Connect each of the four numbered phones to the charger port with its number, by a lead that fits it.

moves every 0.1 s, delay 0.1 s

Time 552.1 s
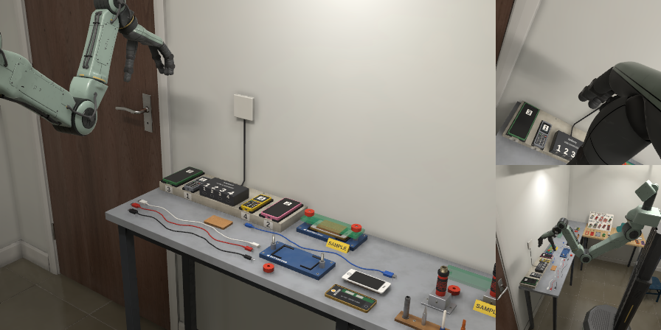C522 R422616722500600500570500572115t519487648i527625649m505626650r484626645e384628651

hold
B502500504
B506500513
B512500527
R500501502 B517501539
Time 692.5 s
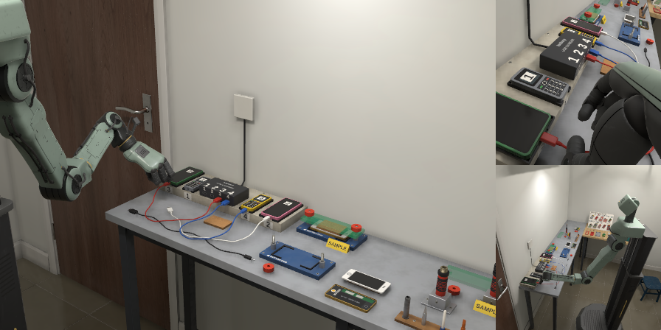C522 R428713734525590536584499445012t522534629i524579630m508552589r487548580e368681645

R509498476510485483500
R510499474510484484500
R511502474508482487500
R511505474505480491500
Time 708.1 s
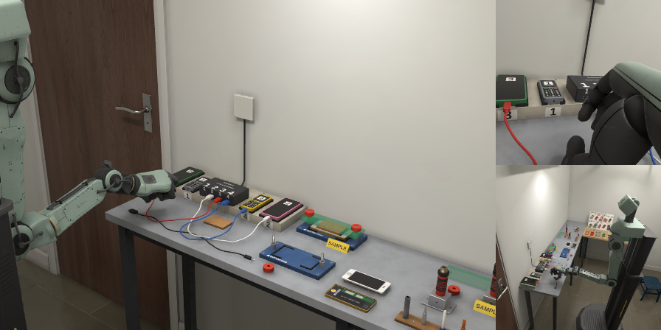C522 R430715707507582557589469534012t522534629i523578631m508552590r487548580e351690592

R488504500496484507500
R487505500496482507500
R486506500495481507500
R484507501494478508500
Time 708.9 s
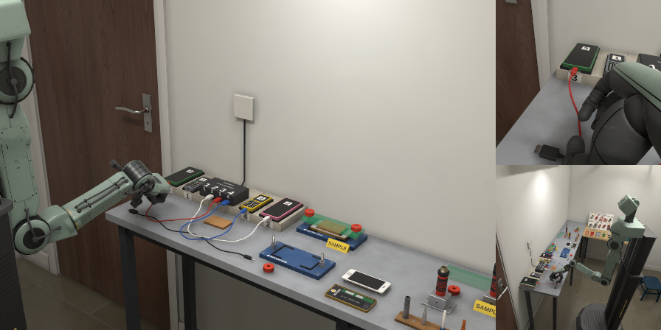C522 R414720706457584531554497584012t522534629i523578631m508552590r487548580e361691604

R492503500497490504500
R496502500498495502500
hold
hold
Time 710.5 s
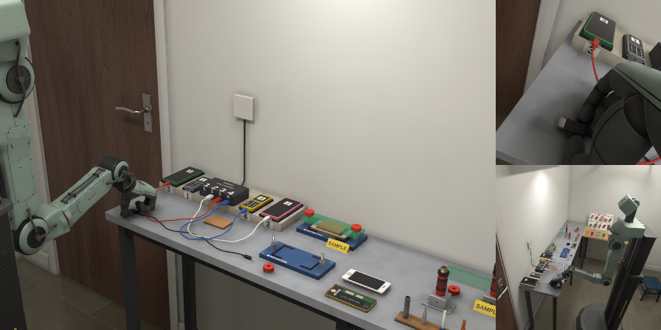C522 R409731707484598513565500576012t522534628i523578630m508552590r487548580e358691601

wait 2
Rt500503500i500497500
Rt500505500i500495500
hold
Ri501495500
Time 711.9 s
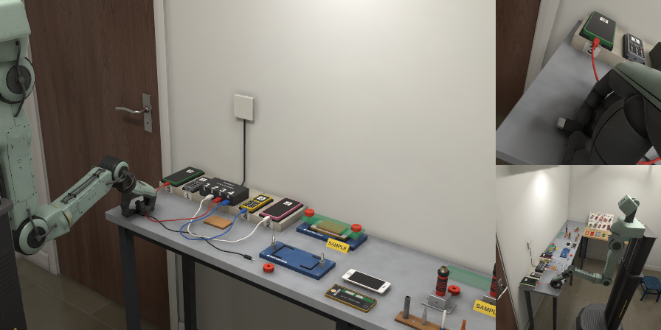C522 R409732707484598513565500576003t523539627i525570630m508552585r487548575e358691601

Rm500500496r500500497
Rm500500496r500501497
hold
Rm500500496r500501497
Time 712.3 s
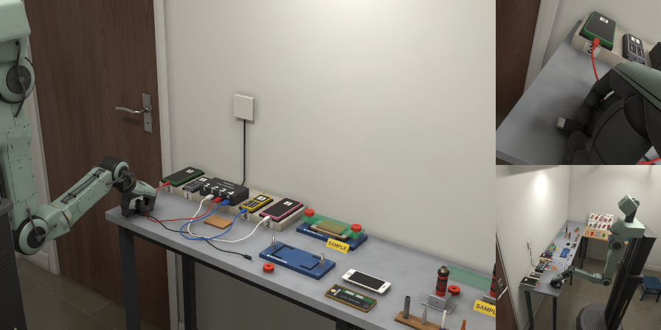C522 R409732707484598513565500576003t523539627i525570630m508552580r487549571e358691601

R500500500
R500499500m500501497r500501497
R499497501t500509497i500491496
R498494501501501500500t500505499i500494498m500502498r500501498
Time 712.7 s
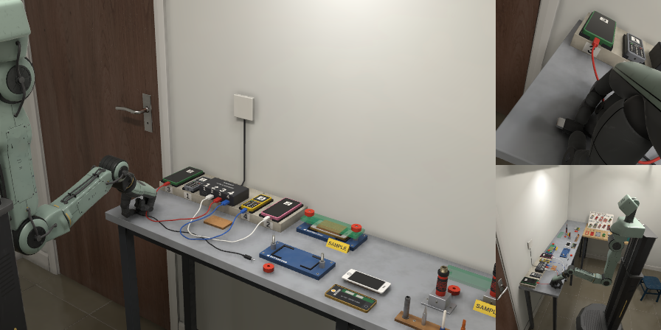C522 R409731707484598513565500576003t522539628i524570630m508553577r487550568e358691601

R497491502503503500500t500504499i500495498r499502499
R495490504504505500500
R492490505505506499500
R491489506506507499500
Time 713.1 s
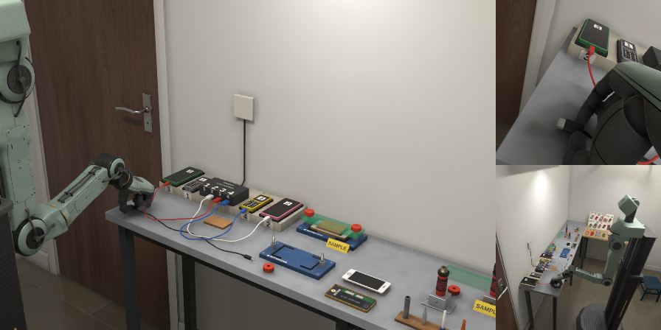C522 R407727708486597520570496572004t522539628i524570631m508554576r486552567e356691599

R489487508508509499500
R487486510509511499500
R485484510510512499500t500505498i501494497
R484480511512513499500t501506498i502493496
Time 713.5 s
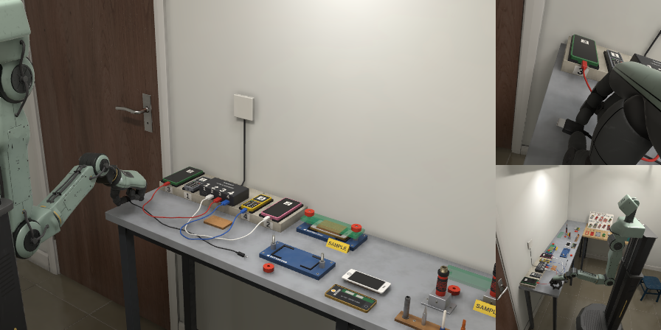C522 R401719714493593537582484556004t522539628i524570631m508554576r486552567e355690594

R484476511513513500500t501508497i502492495
R483473511513513500500t501509497i502491495
R483470512513513500500t501510496i501490494
R484467512513513500500i501489494
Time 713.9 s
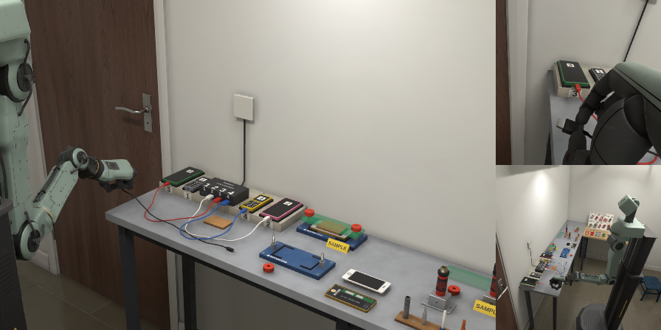C522 R394706720503584555591475534004t522539628i524570631m508554576r486552567e357690592

R485465512512512500500
R486462511512510501500
R488458510511509501500
R490454508510508501500
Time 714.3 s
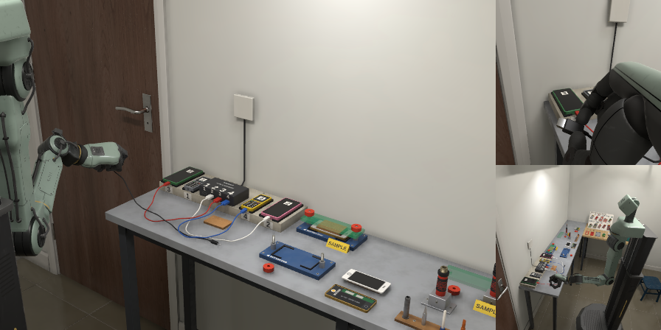C522 R389691724511574566594471516004t522539628i524570631m508554576r486552567e359691598

R492451507509506501500
R494448505508504501500
R497445504507503501500
R499442504506502500500t501509497i502490495
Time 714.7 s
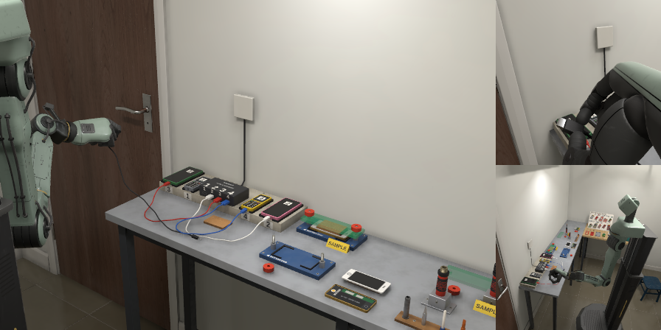C522 R386664727516564575596471505004t522539628i524570631m508554576r486552567e358690610

R501441503505501500500t501508497i502491495
R502440503504501500500t501507497
R503440503504501500500t500504498i501495497
R504441503503502500500
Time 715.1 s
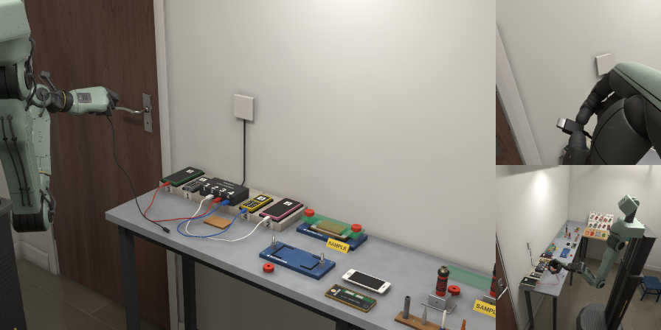C522 R387640728517560578596471502004t522539628i524570631m508554576r486552567e355687629

R506443503502502500500t500504499
R510445503502502500500
R515450502502503500500
R520454502501505500500
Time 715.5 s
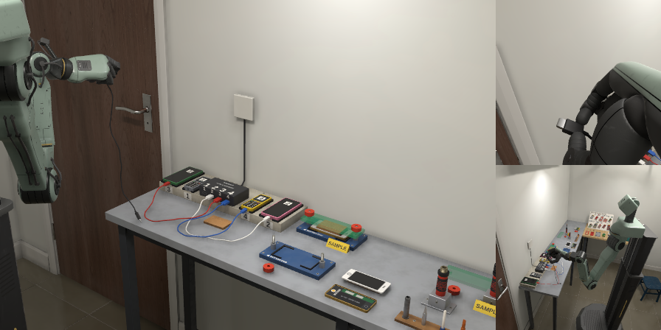C522 R392616729519558579596471498004t522539628i524570631m508554576r486552567e354676654

R524459502501506500500
R528464502501506501500
R532468502501507501500
R534473501501508501500
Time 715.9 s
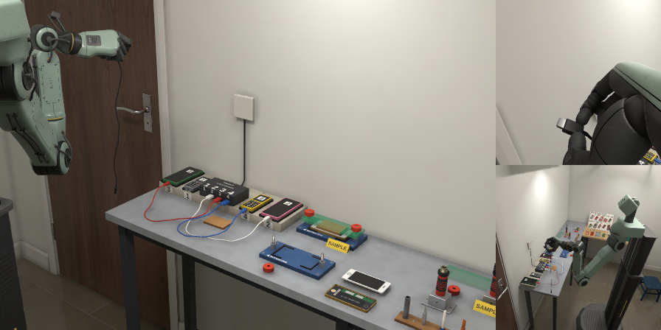C522 R406598730527557577595473487004t522539628i524570631m508554576r486552567e360663672

R535478501501508501500
R536483501501508501500
R535487502501509502500t500505498i501494497
R534491502501508502500t500506498i501493497
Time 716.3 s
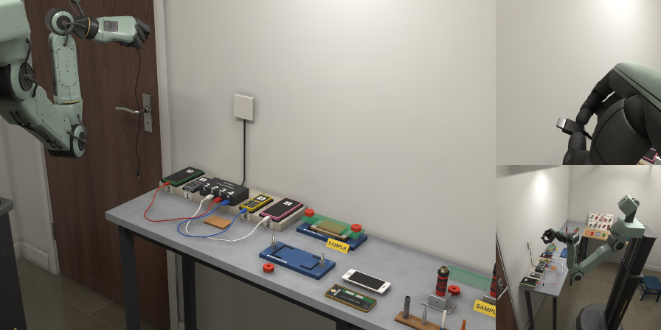C522 R420592731534558574594476476004t522539628i524570631m508554576r486552567e370654679

R533495501501508501500t500505498i501494497
R530499500501507501500t500506498i501493497
R526500500501506501500t501505498i501494497
R522500501501506501500i501495497
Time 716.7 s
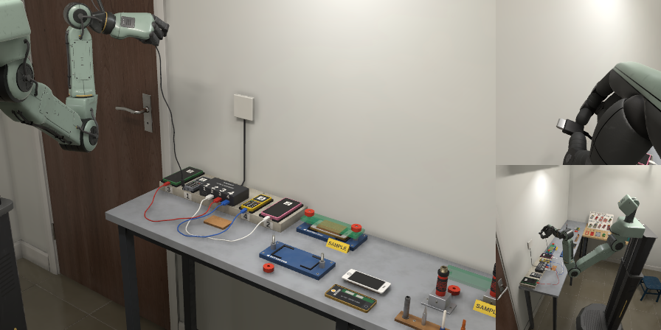C522 R434591731540558571592478466004t522539628i524570631m508554576r486552567e378652680

R518500501501505501500
R513500500501503501500
R508499500500502500500
R504499500
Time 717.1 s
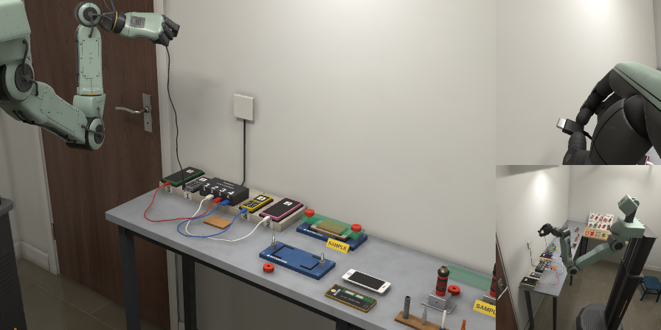C522 R440591731543558569590479461004t522539628i524570631m508554576r486552567e381651680

R501500500500501500500
hold
hold
hold
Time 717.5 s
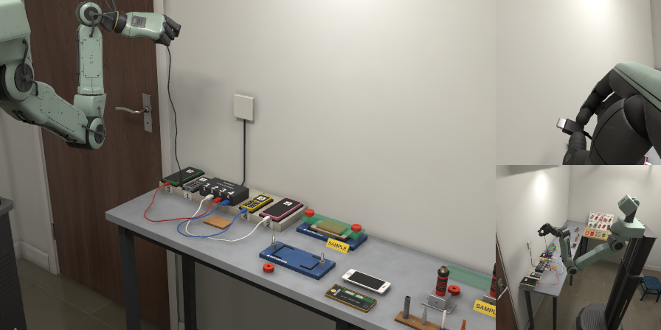C522 R441591731544558569589480460004t522539628i524570631m508554576r486552567e381650680

hold
hold
hold
hold
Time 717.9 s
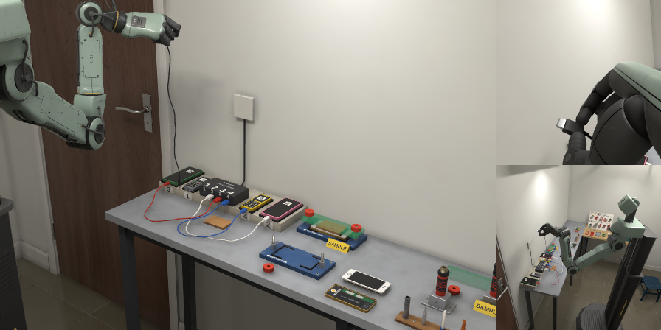C522 R441591731544557569589480460004t522539628i524570631m508554576r486552567e381650680

hold
hold
hold
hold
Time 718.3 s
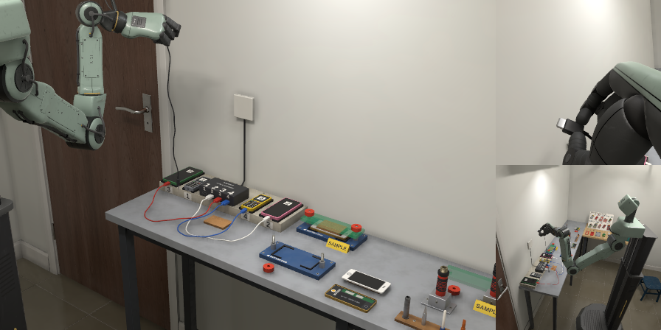C522 R441591731544557569589480460004t522539628i524570631m508554576r486552567e381650680

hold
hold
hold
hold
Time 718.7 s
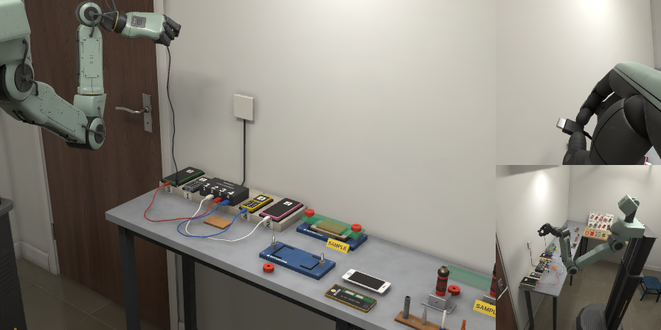C522 R441591731544558569589480460004t522539628i524570631m508554576r486552567e381650680

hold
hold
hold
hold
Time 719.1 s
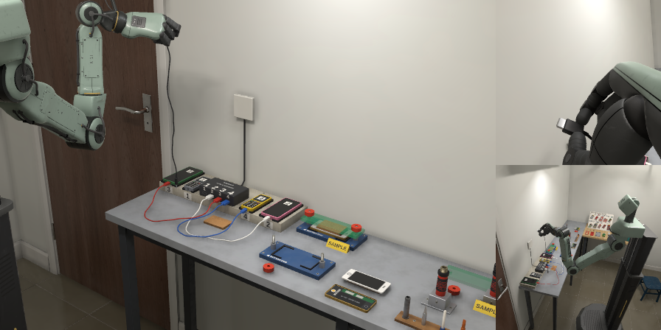C522 R441591731544557569589480460004t522539628i524570631m508554576r486552567e381650680

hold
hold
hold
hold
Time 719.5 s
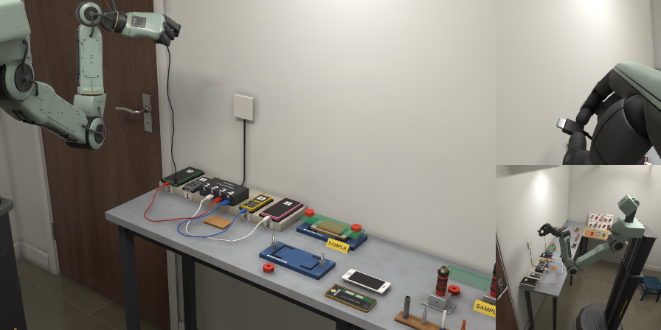C522 R441591731544557569589480460004t522539628i524570631m508554576r486552567e381650680

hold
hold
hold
R500505500t499504498
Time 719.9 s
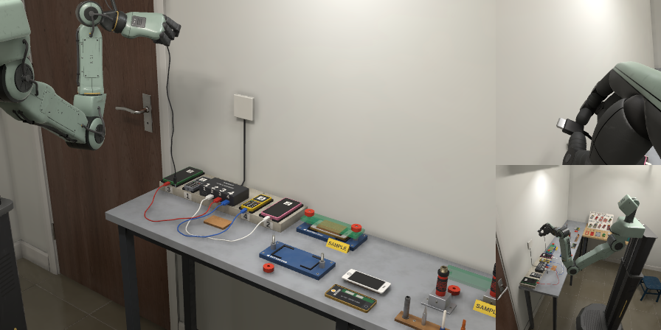C522 R441591731544557569589480460004t522539628i524570631m508554576r486552567e381650680

R500511500
R500520500
R500526499
R500526499
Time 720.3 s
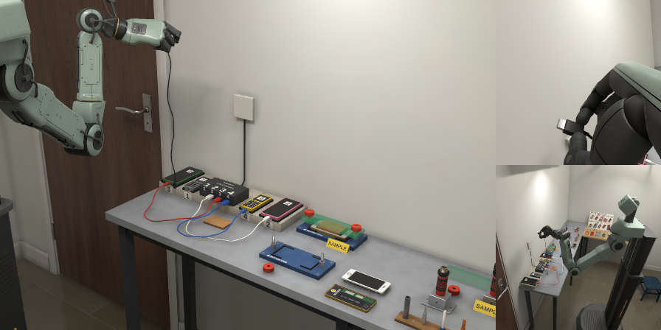C522 R441599731544557569589480460004t521539628i524570631m508554576r486552567e380657675

R499521499
R499515499
R499510499
R499508498
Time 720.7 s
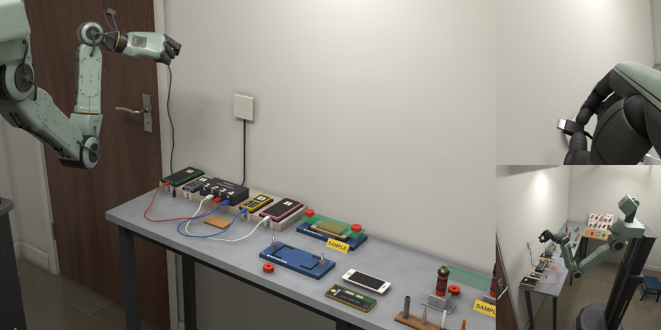C522 R440606731544557569589480460004t521539628i524570631m508554576r486552567e378662670

R499507498
R499507498
R499507499
R498508499
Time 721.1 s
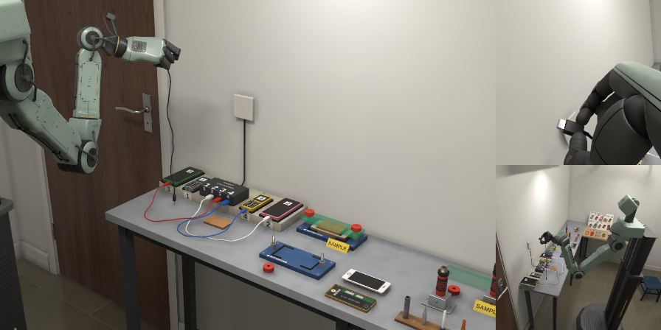C522 R440609730544557569589480460004t521539628i524570631m508554576r486552567e377665667

R498509497
R496512495
R494516492
R492524488
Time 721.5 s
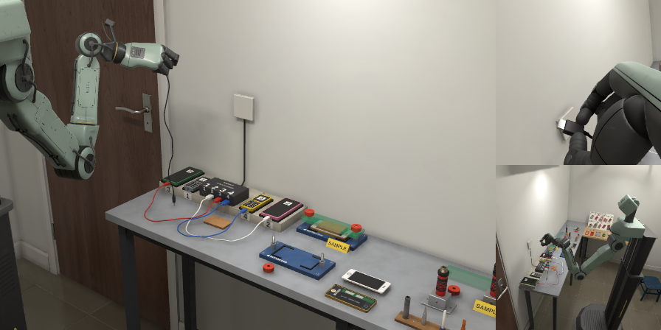C522 R438616727544557569589480460004t521539628i524570631m508554576r486552567e375669662

R490530484
R489536480
R489542477
R489546474t501504499
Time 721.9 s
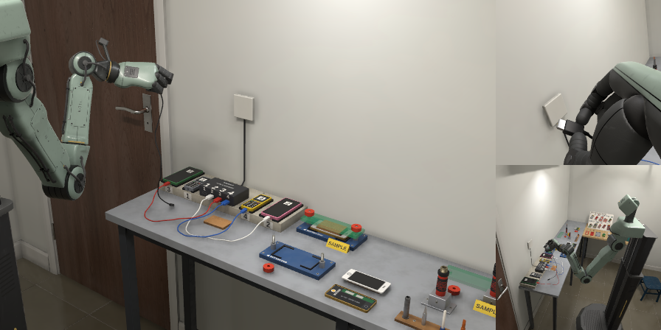C522 R433633718544557569589479460004t521539628i524570631m508554576r486552567e369680645

R489548473500501500500
R493549476500502500500
R499549481500503501500
R509550489501505503500
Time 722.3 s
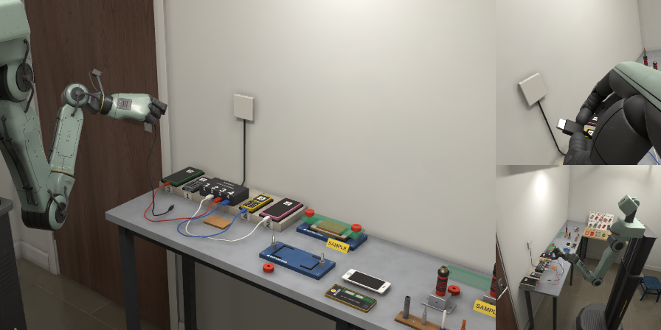C522 R431655708546557568588480457004t521538628i524570631m508554576r486552567e363689620

R518550496502507505500
R526550502500509507500t501505498
R529549505498511509500t501506498i501494497
R527550506493511512500t501508497i501492496
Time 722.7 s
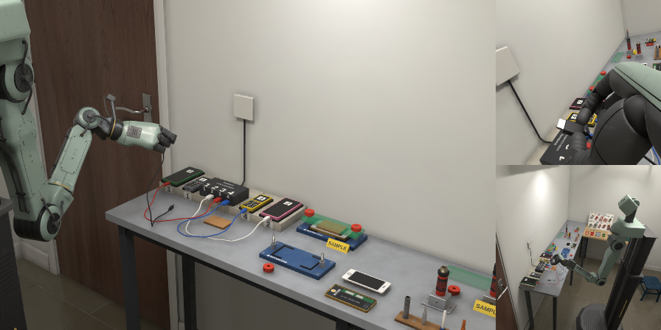C522 R442677709548563561583490445004t522539628i524570631m508554576r486552567e363690616

R524550506487510515500t501509497i502491496
R523550505483509517500i502490495
R521550505481509518500t501510496i502489494
R518545505482508517500
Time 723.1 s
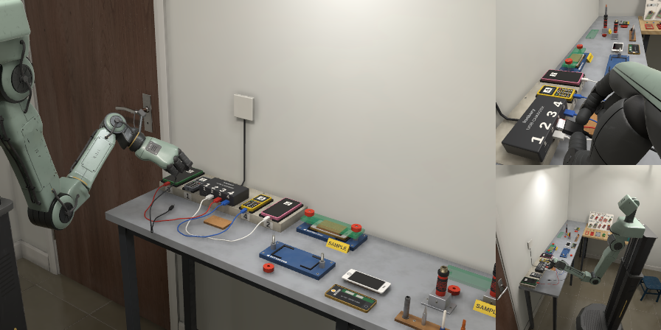C522 R452701710536586536576495435004t522539628i524570631m508554576r486552567e371686631

R516539505484507516500
R514532505484505515500
R512526507485504513500
R510522508486503512500
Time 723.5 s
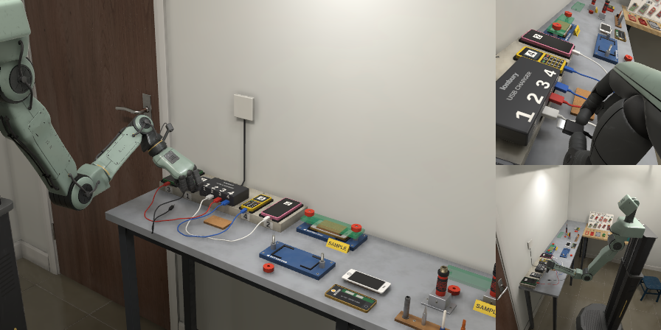C522 R456714711520597515572495431004t522539628i524570631m508554576r486552567e381678646

R508516508488502510500
R506510507491501508500
R504506505495500505500
R503503503
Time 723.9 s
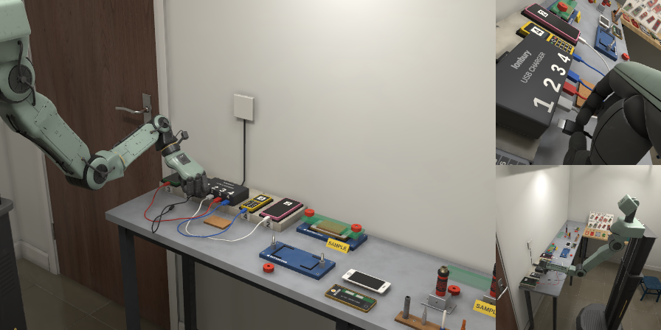C522 R459720714508600500571494430004t522539628i524570631m508554576r486552567e388670657

R501500501500500500500t501509497i502491495
Rt501505498i501494496
Rt501504499i501495497
hold
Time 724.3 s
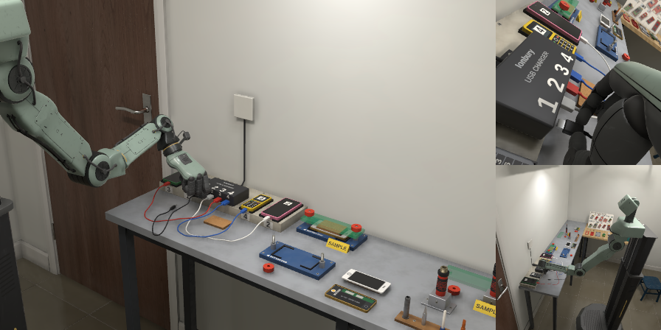C522 R459720714508600500571494430004t522539628i524570631m508554576r486552567e388669657

hold
hold
hold
R502500502501500498500
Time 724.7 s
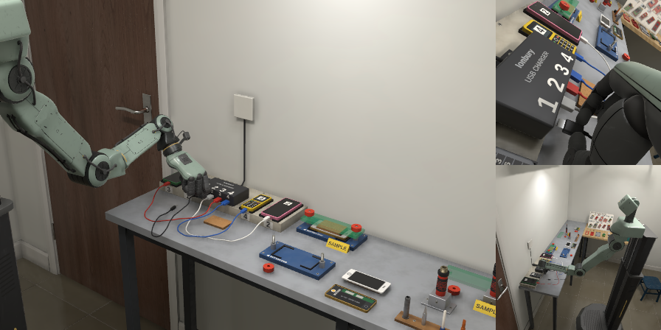C522 R459720714508600500571494430004t522539628i524570631m508554576r486552567e388669657

R503500504503500497500
R502500504502500498500
R502500503
R502500503498501501500
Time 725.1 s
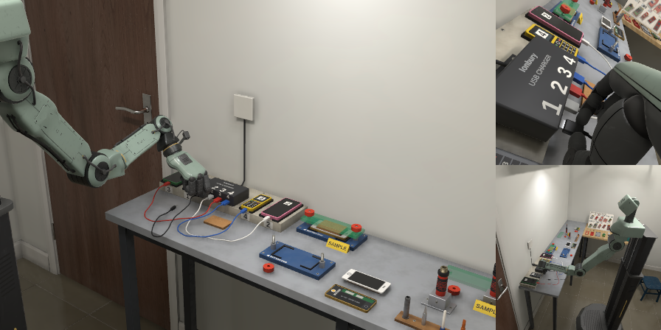C522 R460720716511599502571494430004t522539628i524570631m508554576r486552567e388669657

R501500502496503503500
R501500502496504503500
R501500501497503502500t500505498
R502500502500500500500t500506498i501493497
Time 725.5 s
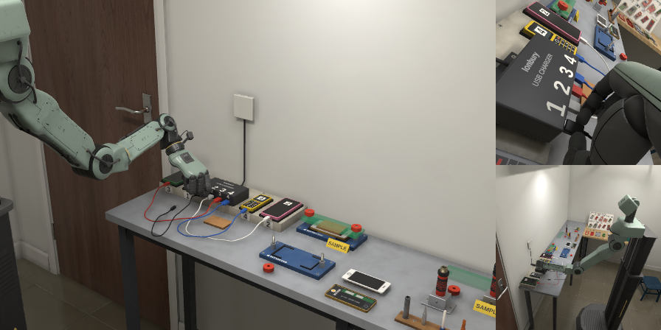C522 R460720716508600497568492427004t521539628i524570631m508554576r486552567e391665662

R502500502503498498500t501507497i502492496
R501500501503498498500t502508497
Rt502509496i502490494
Rt502510496
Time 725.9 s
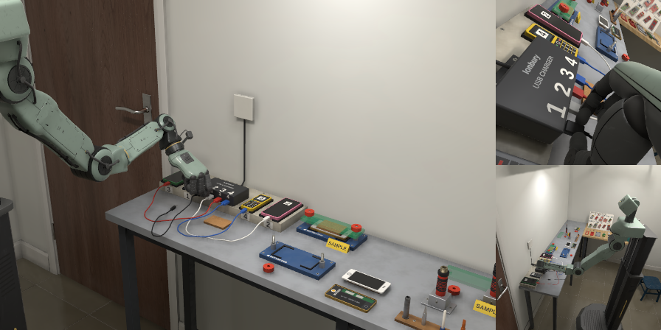C522 R461720716510600500569493428004t521539628i525570631m508554576r486552567e390666660

hold
Ri502489494
Rt503513494i503487492m500500501
Rt504522489i504479487r501499501
Rt505527484i505474482
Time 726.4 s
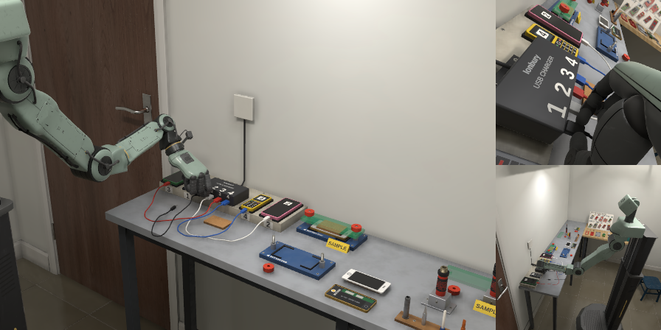C522 R461720716510600500569493428003t521540628i525570631m508554576r486552567e390666660

R501501502500501500500t505527484i505474481
R502501503500502500500t505528483i505472480
R502501504499502499500m500500499r500501499
R503501504499502499500
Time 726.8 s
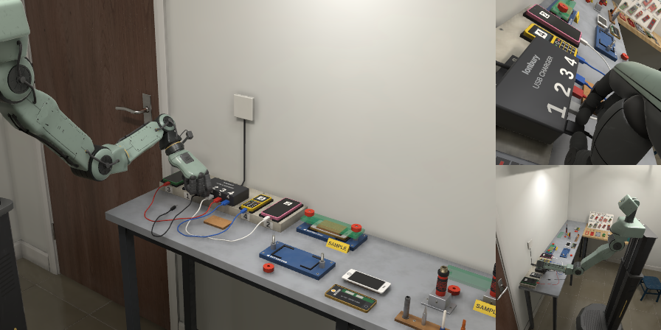C522 R461720717510599499568493427003t520540628i525570631m508554576r487551568e390665661

R503501505500501501500
R503501505502501503500
R503501504501501502500
R503501504500500500500
